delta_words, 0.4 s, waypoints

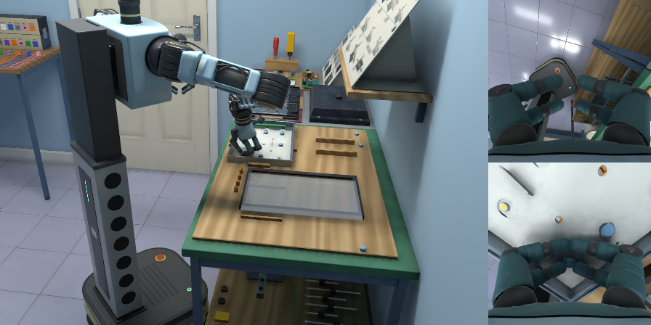R 24 757 1478, 11 99 9, 61 0 -79, 0, tips 19 -6 108, 19 8 108, -19 11 108, -19 -12 108. L -263 664 1848, 0 100 0, 99 0 12, 15, tips 19 16 109, 19 -15 109, -19 -15 109, -19 16 109. Base. Camera 777, 1 47 88, 100 -2 0

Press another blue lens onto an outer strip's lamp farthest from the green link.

R right 1 down 1 open 29t500483501i500515501m500511501r500488500 L right 0 open 1t500500500i500500500m500500500r500500500 B500500500
